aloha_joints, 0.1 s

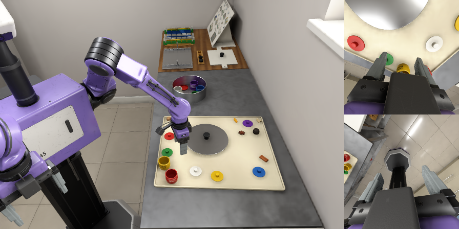R joints 148 39 64 106 97 115 -160, 401 -138 369, 0 0 -100, 0 -100 0, 94. L joints 144 -14 -33 129 63 -43 3, 359 387 88, -1 1 -100, 86 -51 -1, 68. Torso joints 781. Base. Camera 840 -132 857, -54 54 -64, 74 67 -6
[2.510, -0.236, -0.577, 2.251, 1.098, -0.747, 0.058, 0.72, 2.588, 0.683, 1.124, 1.852, 1.692, 2.004, -2.791, 1.00, 0.781, 0.000, 0.000, 0.000]

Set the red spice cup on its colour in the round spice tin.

[2.555, -0.277, -0.365, 2.229, 1.009, -0.677, 0.324, 0.72, 2.589, 0.684, 1.124, 1.852, 1.692, 2.004, -2.792, 1.00, 0.781, 0.000, 0.000, 0.000]
